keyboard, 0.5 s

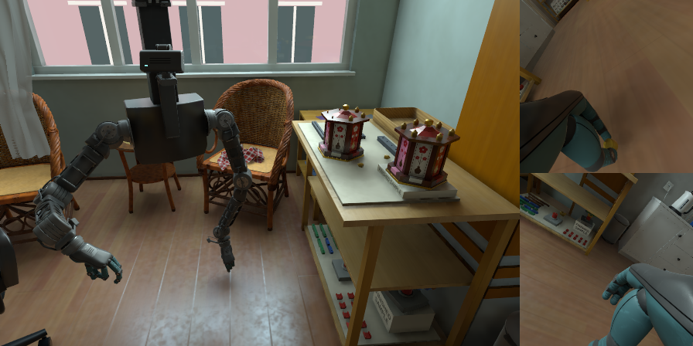R -491 770 748, 0 100 0, 100 0 -9, 63, tips 15 8 124, 23 86 125, 6 86 126, -10 40 66. L -178 1333 1359, 8 99 11, -33 -7 94, 4, tips 15 -34 124, 15 -61 125, 6 -44 65, -10 -41 57. Base. Camera 1375, 0 47 88, 100 0 0

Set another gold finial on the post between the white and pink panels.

L> r34 x4 middle 0 -1 -1 ring 0 -1 -1
